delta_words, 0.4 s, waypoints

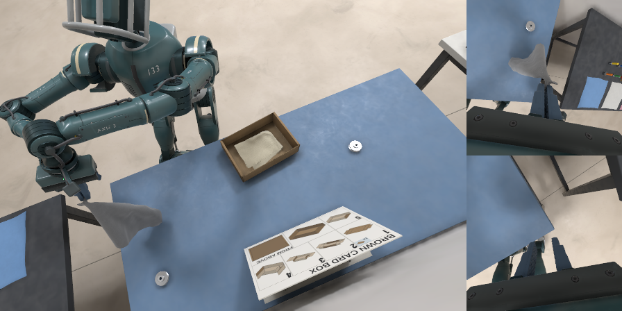R -653 844 326, 0 100 0, -100 0 -4, 28. L -461 576 174, -19 94 -28, -88 -29 -36, 3. Base. Camera 1776, -10 90 42, 99 11 0

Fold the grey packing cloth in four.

R right 0 L down 3 near 2 tipnear 2 cw 8 tipright 3 open 2 B500500500
